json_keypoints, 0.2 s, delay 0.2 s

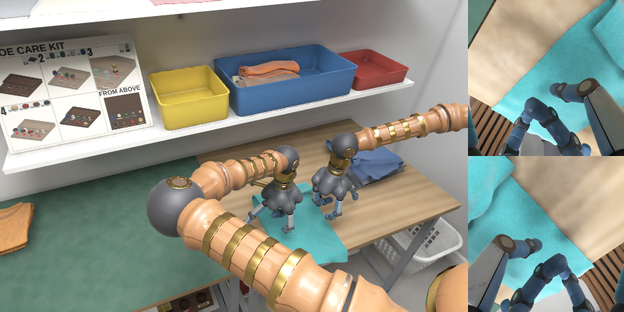R 655 -48 80, 1 6 -100, -100 2 -1, 39, tips 0 -22 179, 139 0 161, 0 37 179, 22 0 137. L 660 125 80, 1 -5 -100, 100 -2 1, 39, tips 0 22 179, 140 0 161, 0 -37 179, 23 0 138. Base. Camera 85 512 920, 72 -27 -64, -35 -94 1
{"right": {"points": [654.3, -54.3, 199.9, 685.0, -48.3, 80.3, 625.8, -46.9, 79.8], "thumb": [0.0, -22.2, 179.0], "index": [138.6, -0.2, 161.3], "middle": [0.1, 36.6, 179.3], "ring": [22.2, -0.2, 137.3]}, "left": {"points": [659.3, 131.0, 199.9, 689.8, 123.9, 80.4, 630.7, 125.2, 79.8], "thumb": [0.0, 22.0, 178.5], "index": [139.7, 0.0, 161.0], "middle": [0.2, -36.8, 179.1], "ring": [22.8, 0.1, 137.5]}, "base": [0.0, 0.0, 0.000]}

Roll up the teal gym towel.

{"right": {"points": [586.2, -52.7, 190.8, 615.8, -46.6, 71.0, 556.8, -45.3, 70.9], "thumb": [0.0, -21.2, 178.3], "index": [139.7, -0.2, 160.3], "middle": [0.1, 36.8, 179.3], "ring": [22.1, -0.2, 137.5]}, "left": {"points": [589.7, 133.2, 190.6, 619.2, 126.0, 70.8, 560.0, 127.4, 70.8], "index": [139.8, 0.0, 161.2], "middle": [0.2, -37.1, 179.2], "ring": [22.6, 0.1, 137.8]}, "base": [0.0, 0.1, 0.000]}
